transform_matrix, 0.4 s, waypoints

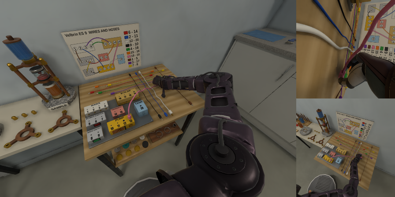R 558 -518 18, 29 -70 -65, 93 38 0, 12, tips 12 22 104, 13 57 105, 5 36 62, -8 34 56, -18 33 50. Base. Head -39 47. Camera 113 -53 531, 53 -43 -73, -63 -78 0
matrix: -0.247 0.925 0.287 0.558 0.606 0.379 -0.699 -0.518 -0.756 0.001 -0.655 0.018; gripper: 0.012; thumb: 0.012 0.022 0.104; index: 0.013 0.057 0.105; middle: 0.005 0.036 0.062; ring: -0.008 0.034 0.056; little: -0.018 0.033 0.050
base: 0.000 0.000 0.000
head: -0.677 0.814

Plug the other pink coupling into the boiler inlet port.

gripper: 0.005; thumb: 0.013 0.026 0.104; index: 0.013 0.050 0.105; middle: 0.005 0.037 0.062
